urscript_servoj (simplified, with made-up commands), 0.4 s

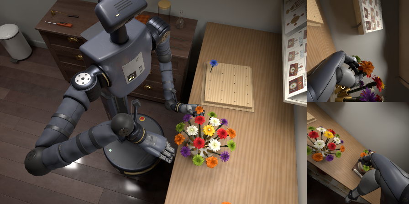R joints 91 70 -66 128 -93 77 -150, 442 -220 1238, 0 -1 -100, 87 49 0, 96, tips 15 -12 123, 21 106 124, 4 106 125, -13 107 122, -28 104 102. L joints -11 24 -42 90 60 67 63, 424 157 976, 72 -48 51, -58 -82 4, 4, tips 15 -38 123, 24 -58 125, 7 -57 124, -10 -43 56, -22 -42 51. Torso joints 817. Base. Camera 649 -461 2076, -36 40 -84, 76 66 -1
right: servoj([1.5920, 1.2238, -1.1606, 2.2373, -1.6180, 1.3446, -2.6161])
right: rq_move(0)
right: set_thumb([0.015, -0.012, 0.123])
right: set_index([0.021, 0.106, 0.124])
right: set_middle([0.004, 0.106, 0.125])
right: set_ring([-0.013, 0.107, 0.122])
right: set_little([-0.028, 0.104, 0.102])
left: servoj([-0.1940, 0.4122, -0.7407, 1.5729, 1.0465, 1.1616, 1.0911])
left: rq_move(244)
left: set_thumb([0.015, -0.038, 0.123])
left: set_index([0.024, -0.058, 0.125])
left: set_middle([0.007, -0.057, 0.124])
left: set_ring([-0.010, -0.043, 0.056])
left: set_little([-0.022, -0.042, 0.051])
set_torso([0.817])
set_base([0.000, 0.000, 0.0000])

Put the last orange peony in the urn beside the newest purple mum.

left: servoj([-0.1724, 0.3895, -0.7485, 1.5246, 1.0372, 1.1703, 1.1088])
left: rq_move(255)
left: set_thumb([0.016, -0.047, 0.121])
left: set_index([0.022, -0.054, 0.123])
left: set_middle([0.006, -0.053, 0.122])
left: set_little([-0.021, -0.041, 0.052])
set_base([0.000, 0.000, -0.0002])
